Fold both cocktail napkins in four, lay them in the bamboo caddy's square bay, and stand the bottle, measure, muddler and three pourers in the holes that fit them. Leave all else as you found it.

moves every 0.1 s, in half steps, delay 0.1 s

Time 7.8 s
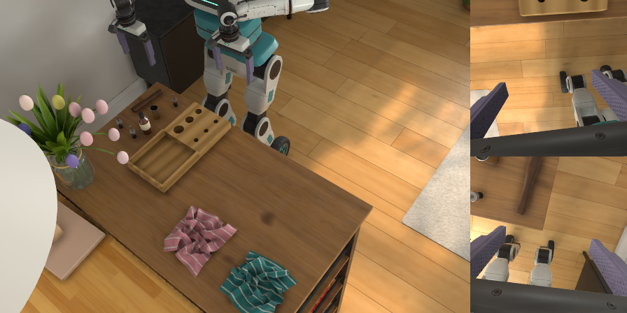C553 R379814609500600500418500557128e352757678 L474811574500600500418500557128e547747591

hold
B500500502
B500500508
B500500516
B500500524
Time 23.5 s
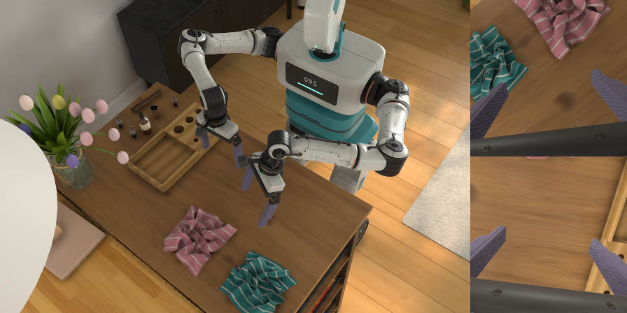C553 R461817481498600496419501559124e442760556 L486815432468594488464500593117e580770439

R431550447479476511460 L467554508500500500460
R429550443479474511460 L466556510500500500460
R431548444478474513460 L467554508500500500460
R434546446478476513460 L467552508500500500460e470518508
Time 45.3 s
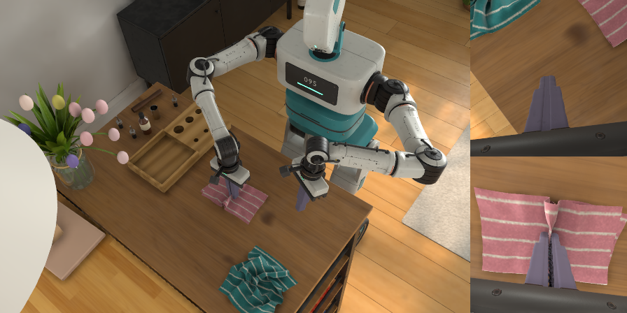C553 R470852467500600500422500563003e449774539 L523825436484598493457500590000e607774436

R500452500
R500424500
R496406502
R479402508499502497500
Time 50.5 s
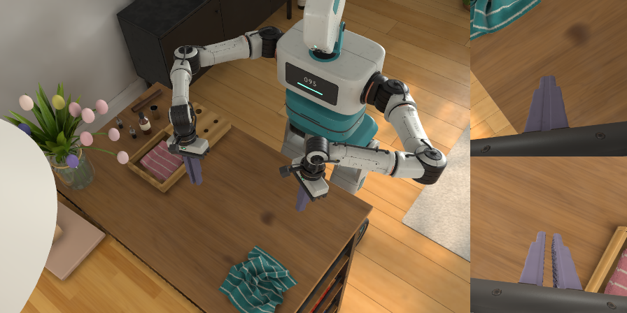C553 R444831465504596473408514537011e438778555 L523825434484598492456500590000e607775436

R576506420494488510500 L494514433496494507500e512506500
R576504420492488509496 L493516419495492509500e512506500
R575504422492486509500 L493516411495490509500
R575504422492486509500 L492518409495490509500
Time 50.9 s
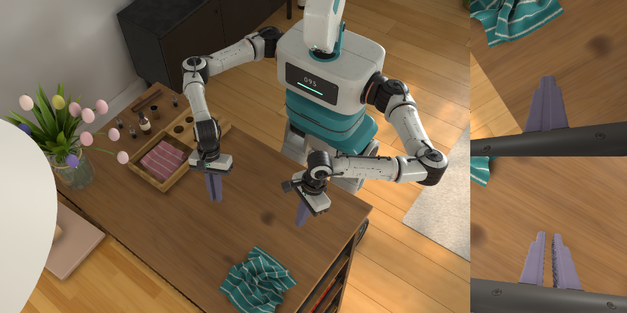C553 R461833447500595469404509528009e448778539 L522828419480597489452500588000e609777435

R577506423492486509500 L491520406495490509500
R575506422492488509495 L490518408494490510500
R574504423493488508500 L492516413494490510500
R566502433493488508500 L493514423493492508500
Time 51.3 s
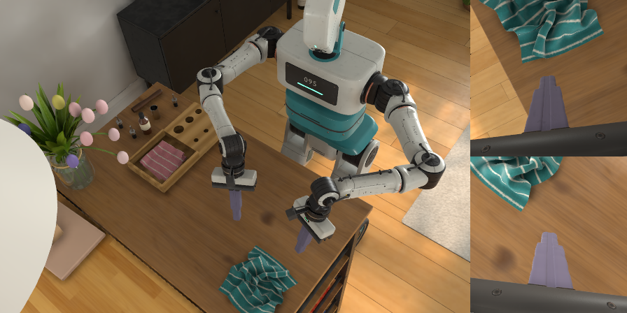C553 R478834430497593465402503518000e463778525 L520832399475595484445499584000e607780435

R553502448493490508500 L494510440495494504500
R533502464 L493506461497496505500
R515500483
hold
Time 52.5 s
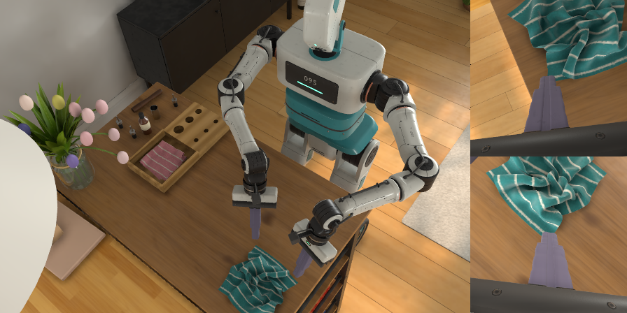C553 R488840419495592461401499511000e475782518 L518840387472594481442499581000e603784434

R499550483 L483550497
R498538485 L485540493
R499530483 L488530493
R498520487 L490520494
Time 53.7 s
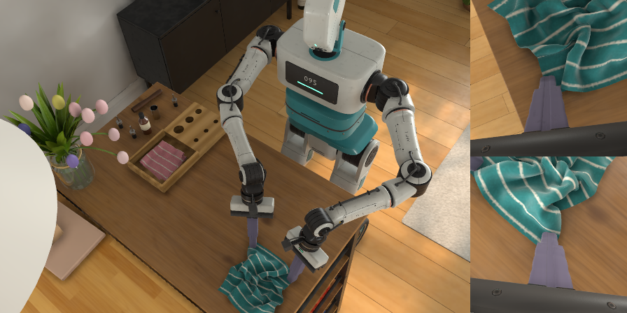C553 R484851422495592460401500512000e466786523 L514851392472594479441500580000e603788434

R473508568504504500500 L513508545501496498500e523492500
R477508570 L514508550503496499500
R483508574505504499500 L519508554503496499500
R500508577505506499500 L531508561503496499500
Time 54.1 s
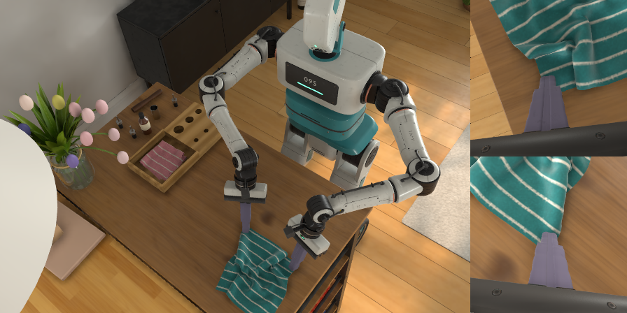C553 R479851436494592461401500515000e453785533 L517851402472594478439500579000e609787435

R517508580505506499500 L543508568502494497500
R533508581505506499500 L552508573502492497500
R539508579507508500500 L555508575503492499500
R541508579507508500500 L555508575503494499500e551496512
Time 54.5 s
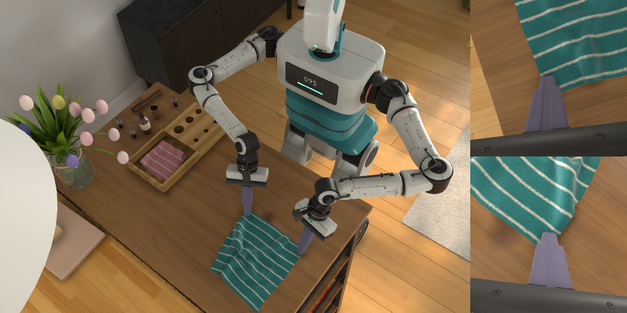C553 R483851453493593463402500520000e446783540 L525851416473594477435500576000e620787437

R540508578505508499500 L553508574504494498500e546496513
R533508566505506499500 L546508563502494497500e533498511
R526508553505504499500 L538506549502494497500
R516508531 L523506528
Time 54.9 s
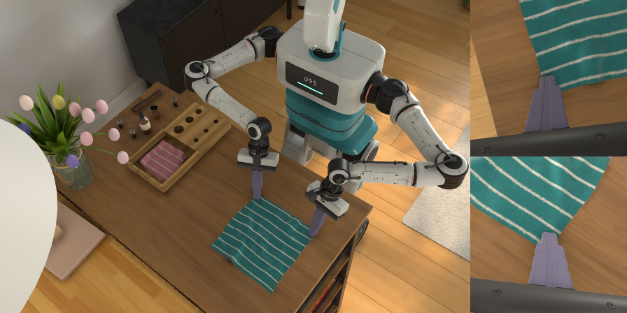C553 R491851467491593465403500524000e444781543 L535851430474593476432500573000e628787439

hold
hold
R500508504
R500504504 L502502501
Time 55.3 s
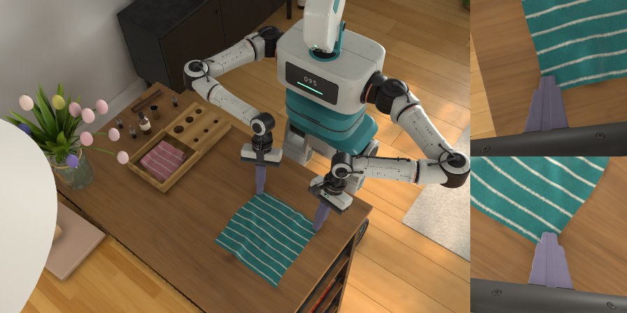C553 R492851469491593466403500525000e444781544 L537851432475594476431500572000e628787439

R500484504503502499500 L502484501
R499462502503504499510 L500462500501504498510
R496454495502516497507 L495452497500512496507
R493460489501528494509 L491460492501520494509
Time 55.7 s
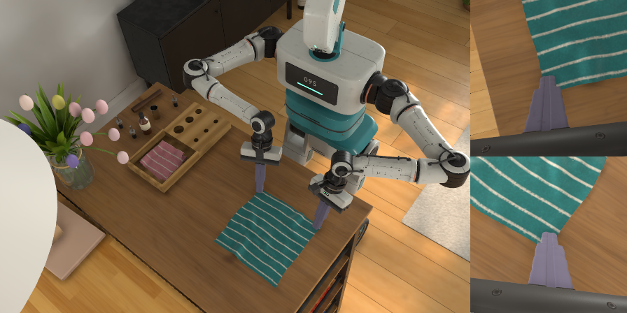C553 R492846469491594467404500527000e445778543 L537846432475594477432500574000e628784439

R488474486501534494500 L486474489501526494500
R489482484502536492500 L486482489500528493500
R489488487502538492500 L486488489500528493500
R489490487502540492507 L486490489500530493505
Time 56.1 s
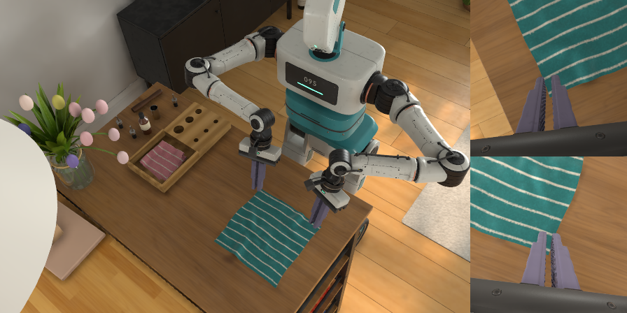C553 R490841466488595472414505551008e447776540 L534840430476595482448503585010e624783438

R487490483502546492500 L484492488501534491500
R486490480503552490505 L482490487499538490507e474488493
R488490481503554490500 L482490487499538490500e471486494
R487490483503554490504 L483490485499538490504
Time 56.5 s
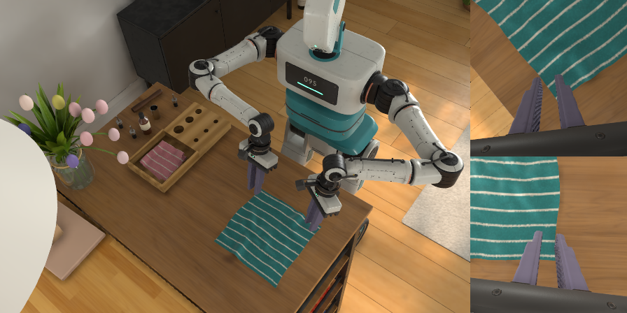C553 R487839462486597479439508579020e452775535 L530838427479597488473506596020e618781437

R487490483502554489500 L483492485501538491500
R490492482502556489505 L483490485501538491505
R490492482502556489500 L484490488499538490500
R490490482502554489504 L485490486499538490504
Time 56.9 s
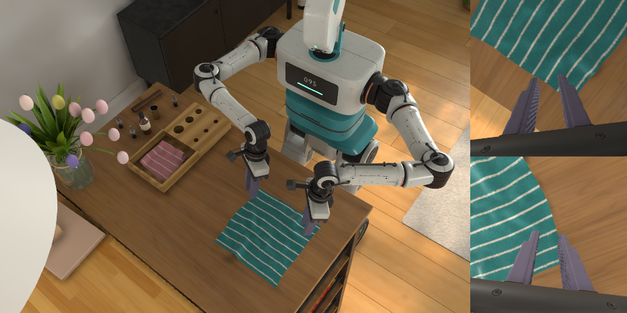C553 R484836458486598487477509597029e456775531 L527836424484599495502506600029e611780435

R488490481504554489500 L483490485499538490500
R489490479504554489505 L483490485499538490505
R489490479502554489500 L483490485499540490500
R491490480501554491505 L481490484499540490505
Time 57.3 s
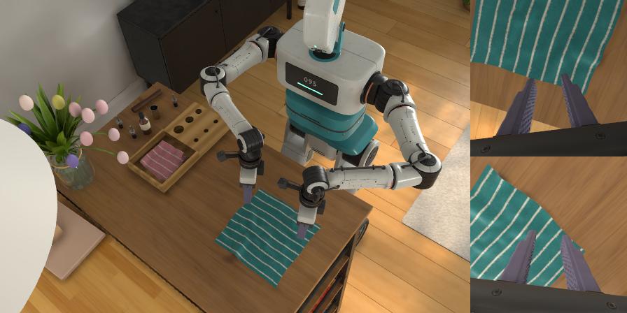C553 R482834454492600495519506598038e461775527 L523834421490600498531505595038e601778435

R489490479503552490500 L483488482499538490500e456482504
R489488479503550490503 L484490484499538490503
R491490483501542494500 L486492485500532493500
R495494485500530496500 L488494488500522493500
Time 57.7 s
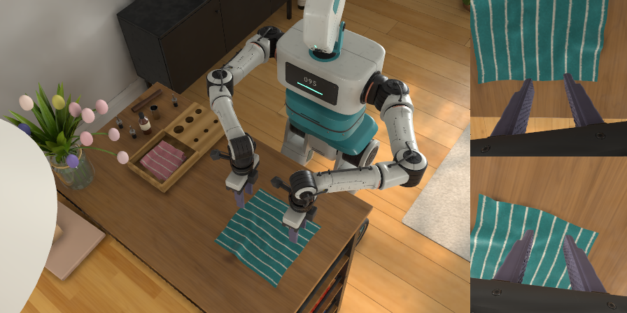C553 R480832450498600500555501583046e467774523 L520832417498600500557501582046e592776436

R496496491499516497500 L494496494499512497500
hold
L500500500
hold
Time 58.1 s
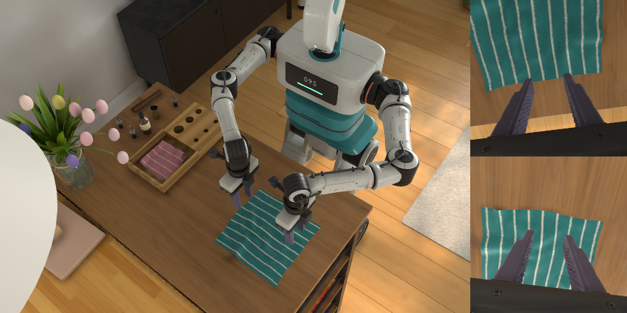C553 R479831449500600500564500577046e468774522 L519831416500600501563500577046e590775436

R498504499 L498502499
R496518495 L498518496
R492538493 L495538492
R489560491 L491560488
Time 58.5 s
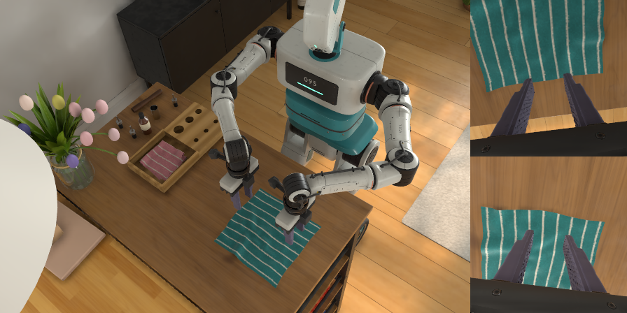C553 R479834448500600500564500577046e469776522 L518834416500600500563500577046e590777436

R486570489500498500500 L488570488
R489566491 L492566490
R496554495 L497556493
R498544499 L499544497
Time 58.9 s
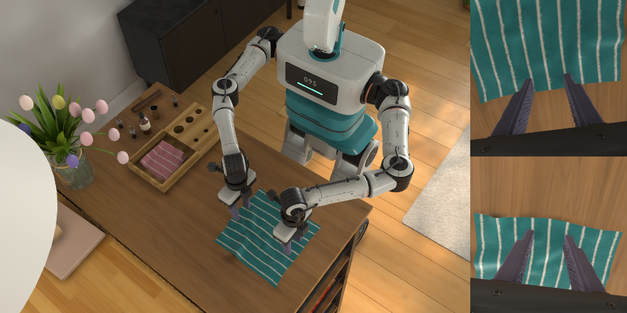C553 R476848446500600500563500578046e469783521 L516848413500600501563500577046e588784435

R498534499500500500491 L500534500500500500491
R497520501 L499520502
R497510501500500500490 L499510502500500500490
R497510501 L496510502
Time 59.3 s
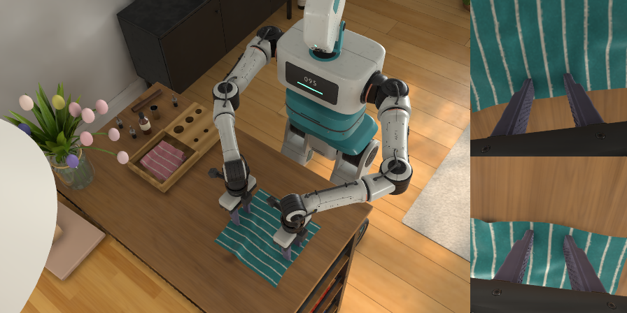C553 R476852446500600500563500578046e469785521 L516852413500600500563500577046e588786435

R496510502
R496510502500500500490 L498510503500500500490e500496500
R496510502500500500490 L496510502500500500490
R495510501500500500490 L496510502503500499490
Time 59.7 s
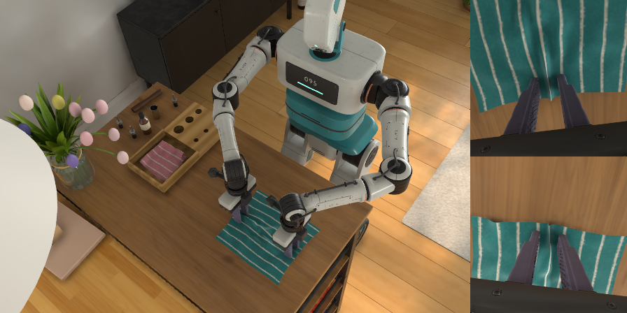C553 R476852446500600500563501578026e468786521 L516852414500600499563501577026e587785436

R495510501500500500490 L496510502503500499490
R495508501500500500492 L496510502502500501492
R495508501502500501492 L496508502502500501492
R495508501
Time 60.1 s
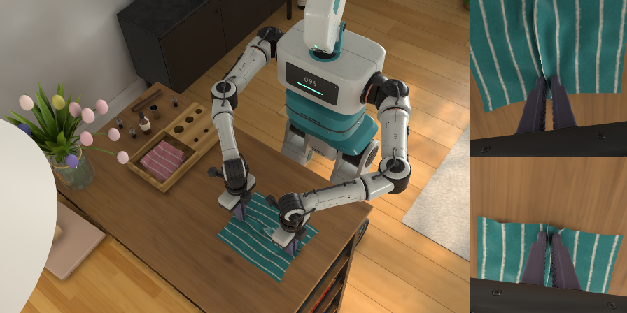C553 R475852447500600499563501578008e467786521 L515852414500600500563500578008e587785436

R496506500500500500495 L497506501500500500495
R496504500 L496504502
R497502501 L497502501
hold
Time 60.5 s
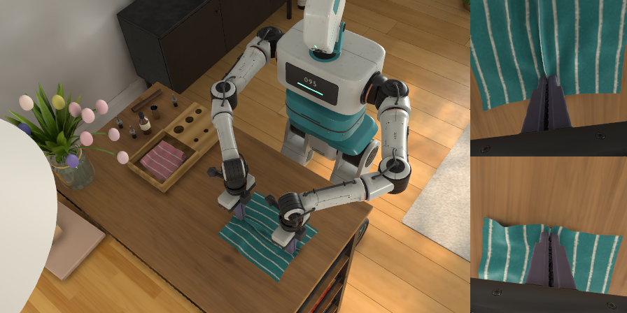C553 R475852447500600499563501578002e467786522 L515852414500600500563500578002e587785436

hold
R498480499 L500482500
R498456499499500502500 L498456499499500502500
R498430499495500504500 L497428498495500504500
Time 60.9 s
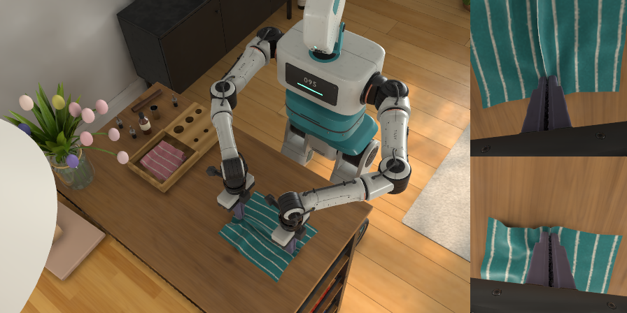C553 R475848447499600499563501578002e467783522 L515848414499600500563501578002e587783436

R496414500494500506500 L497412498494500506500
R495402497491500507500 L495402497490500508500e512454503
R492402498489500510500 L491402499488500509500e516454505
R480414509485500514500 L481414508485500514500e514462504
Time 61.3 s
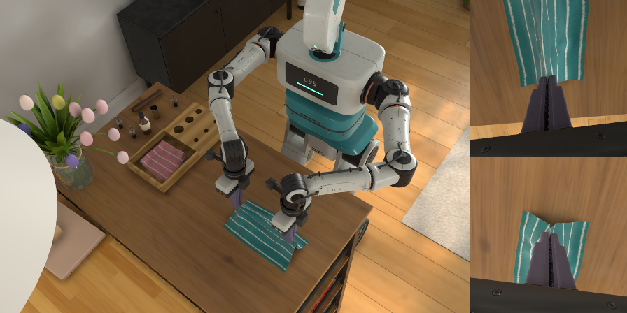C553 R474828446493599492563510577002e465772524 L514828414494599492563510577002e590774436

R472438520481500516500 L473438518481500516500e517472503
R483486532479500515500 L483486532480500514500
R503534542484500511500 L504534544484500511500
R522560546489500510500 L522560546488500512500
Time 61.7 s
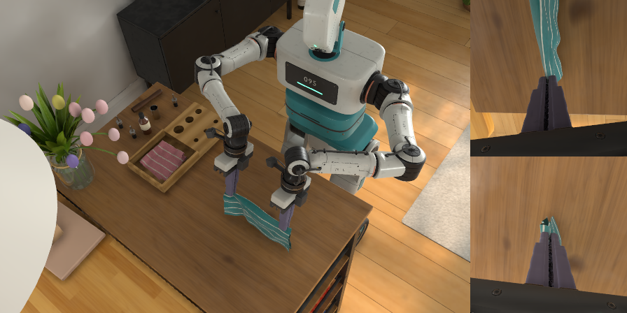C553 R470824453482596478561528574002e453768536 L511823420483596478561527575002e596772436

R532562545490500508500 L530562544491500511500
R536560545490500508500 L534560544490500508500
R536558545490500508500 L536558545490500508500
R536556545490500508500e488512512 L536556545490500508500
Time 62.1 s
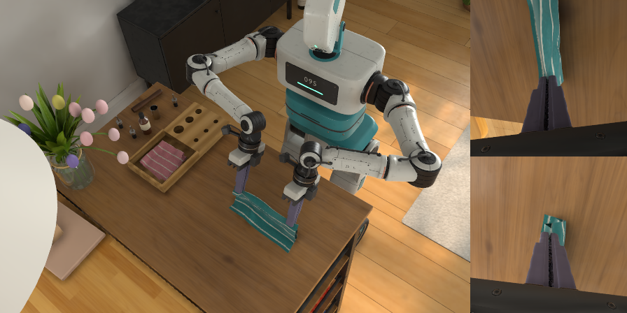C553 R478837462475592470558539572002e447773541 L518836430476592470558538572002e607779435

R539552544490500508500e494506506 L539552544490500508500
R536544545491500507500e497512501 L538544546490500508500
R536538545491500507500e500514496 L536538545493500508500
R532534540493500508500 L533534538494502506500
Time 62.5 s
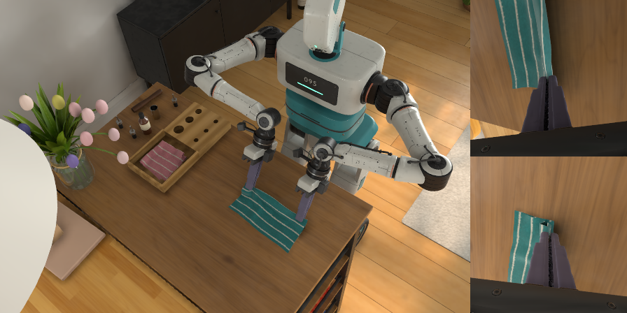C553 R486847472470588463556547568002e446775542 L526846440470588464555547569002e615784436

R525526532494500506500 L526528530495500504500
R516514516 L515516518497500501500
hold
R500502500
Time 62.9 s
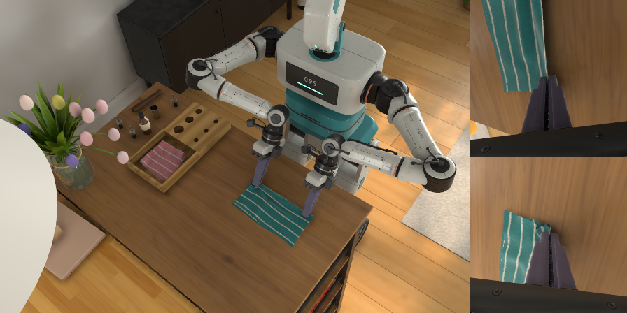C553 R489850477468586461555551567002e447776540 L529850444468587461555550567002e617786436

hold
R500500500500500500511 L500500500499500502511
R500498500 L500498500
R500494500500500500520 L502496501500500500520
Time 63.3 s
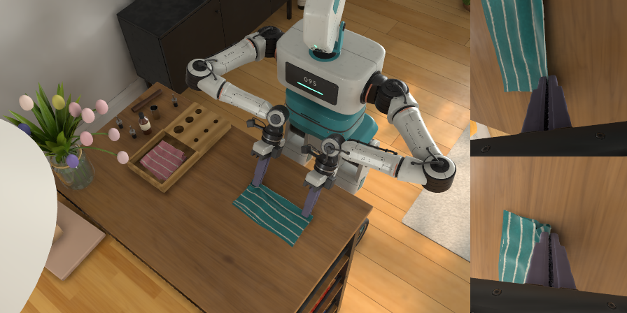C553 R489850477468586461555550567002e447777540 L529850444468586461554550567002e617786436

R499490502 L502490501
R502486504 L502484504
R510468511 L510466511e502476504
R517448515502498501504 L515450514500498500500
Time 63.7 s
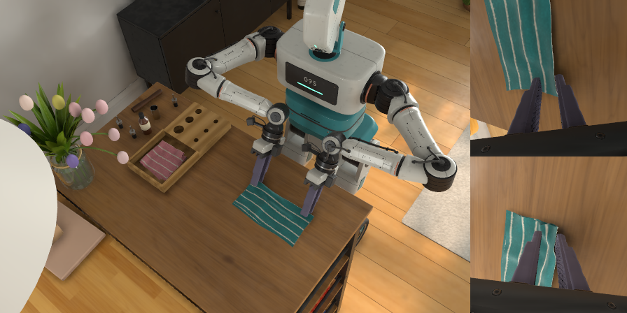C553 R490846478468586461555550567022e447774541 L530846445468586461554550567022e618783436

R517446506506486501500 L520448505506490501500
R517458491511472502505 L520458491511480502506
R513474478513464501500 L516472477515474502500
R511482469516460500506 L515482472517472503503
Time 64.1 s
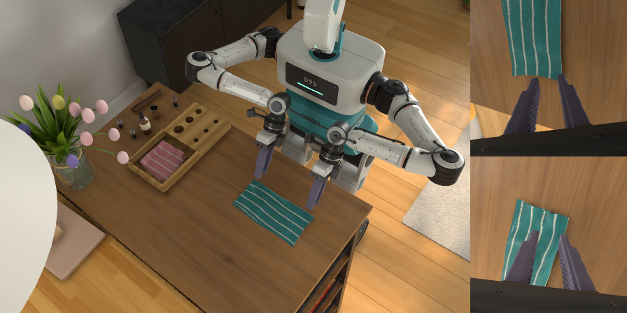C553 R494837477474589462541546579031e448769542 L534836444471589463545546577028e622780438

R512486465518454501500 L516486465517468503500
R513486463520450502505 L517486464518466501503
R512486465520448502500 L514486464518466501500
R511488467518448501506 L514486464519466504504
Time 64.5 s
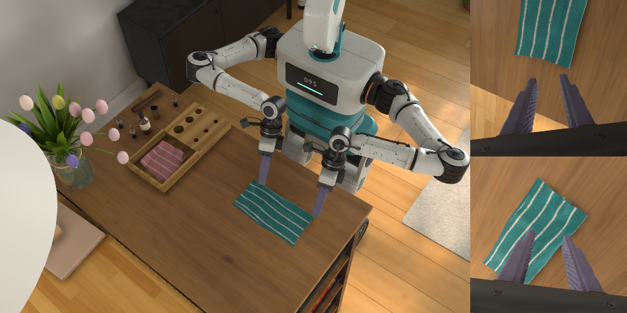C553 R496833469486594468509534594042e449769540 L538833436478593470523535591034e625779439

R511488467519448500500 L516488465519464504500
R511486467520448502505 L516486465517464503503
R508486467520448502500 L513486466518466501500
R510486468518450501506 L513486466519466504504
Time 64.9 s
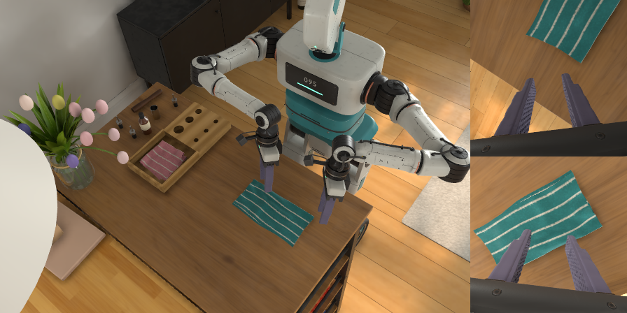C553 R498831462495598479471519594053e454770534 L541830429483596478497522598041e626779439

R508486467518450501500 L516486465519466504500e505492503
R509484466520448502506 L516486465517466503503
R509484466517450503500 L514486464517466503500
R507486469515454502503 L513486466517468503500
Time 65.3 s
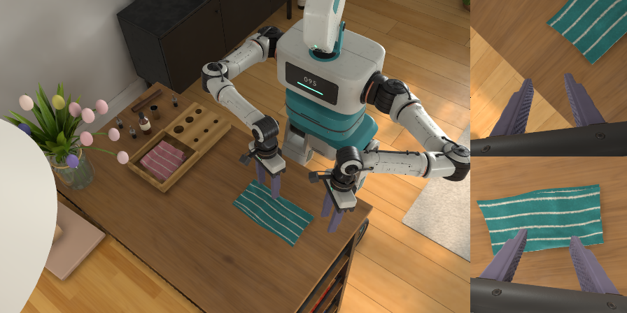C553 R500827455500600492438506578065e465770525 L544827422484598487471508595048e628778440

R504488474513462501500 L512486472515474502500
R502490480511472502500 L507490481511480502500
R502494489503484502500 L503496490
L500498496500496500503
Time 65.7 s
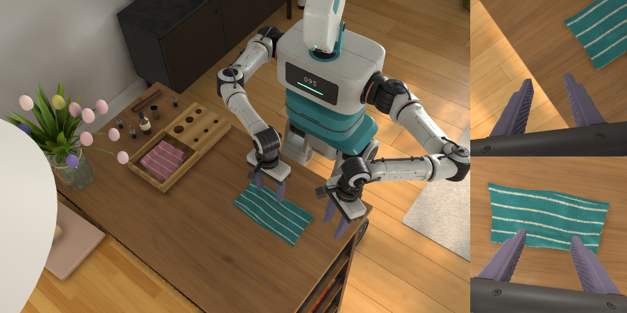C553 R501825450500600500423500563068e475770520 L546825417484599493457499590048e627778440

R498500499499500502500
L500500500
hold
hold
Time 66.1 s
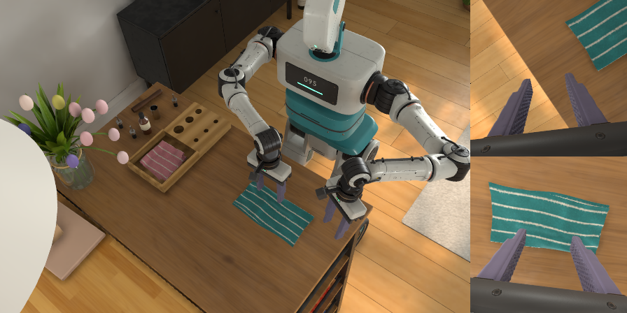C553 R501825450500600500422500563068e475770520 L546825417484598493456500590051e627778440

hold
R500516500
R502536501500502500500
R502558501500504500500
R503570499500504500500
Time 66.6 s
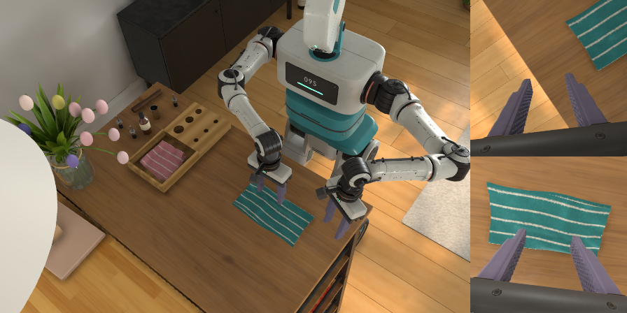C553 R501830450499600500423500564068e474773520 L546825417484598493456500590051e627778440

R503576499500504500500
R503574499500504500500
R502562501
R502548501498502499500
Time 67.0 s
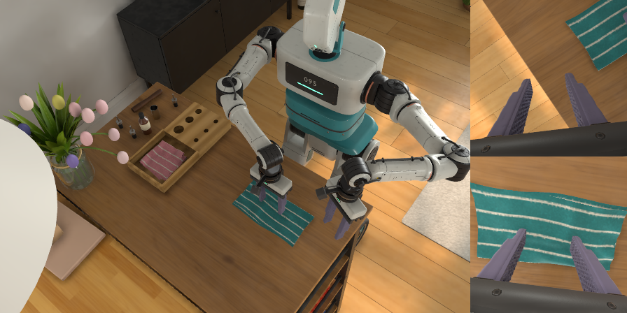C553 R502847450499600500425499566068e472781519 L546825417484598493456500590051e627778440

R500538500
R500532500
R500518500
R500518500502500501490
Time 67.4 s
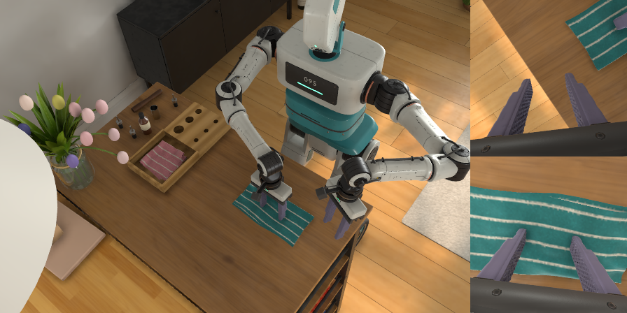C553 R502852451500600499426500567068e472783519 L546825417484598493456500590051e627778440

R498518499
hold
hold
R498518499500500500490
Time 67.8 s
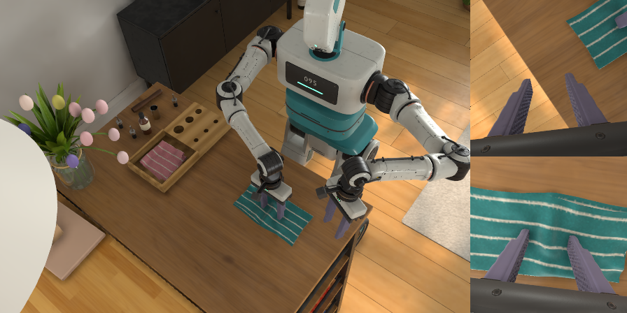C553 R502852450500600500426500567058e472783519 L546825417484598493456500590051e627778440

R500518500
R501518503502500501490
R500518500503500499490
R498518499501500498490
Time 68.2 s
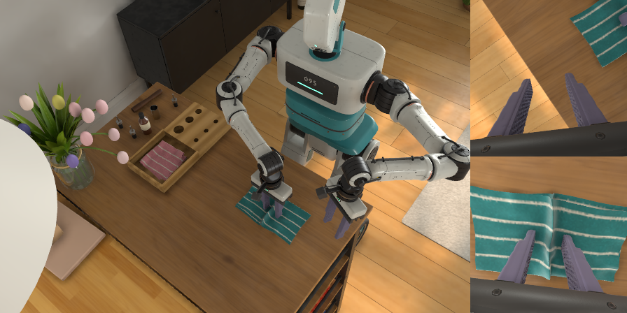C553 R502852450500600500426500567040e472783519 L546825417484598493456500590051e627778440

R499518502500500500490
R501518503502500501490
R499516502502500501490
R498516499500500500490
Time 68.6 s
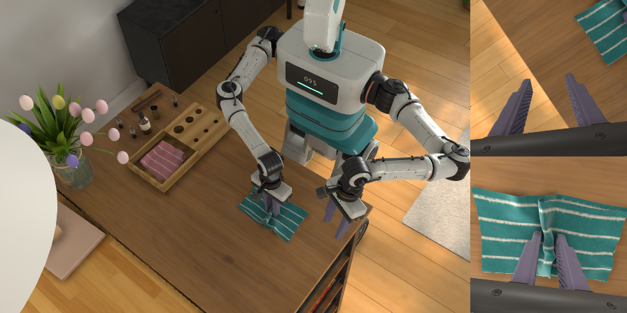C553 R502852450500600500426500567021e472783519 L546825417484598493456500590051e627778440

R499514502500500500490
R499514502503500499493
R500512500503500499494
R500512500
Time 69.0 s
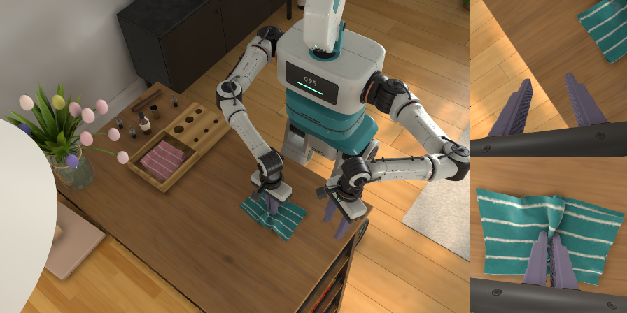C553 R502852450500600500426500567005e472783519 L546825417484598493456500590051e627778440

R500510500
R501508503
R499504502
R498502499
hold
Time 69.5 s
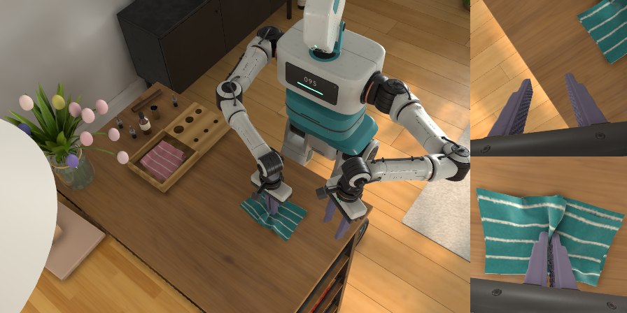C553 R502852450500600500426500567004e472783519 L546825417484598493456500590051e627778440

R500502500500500500495
hold
hold
hold
hold
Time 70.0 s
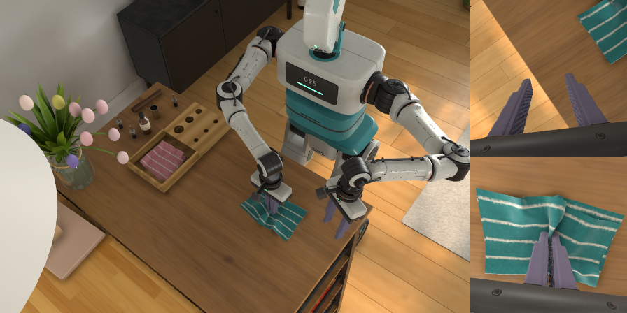C553 R502852450500600500426500567003e472783519 L546825417484598493456500590051e627778440

hold
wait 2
R500480500
R500454500
R500428500
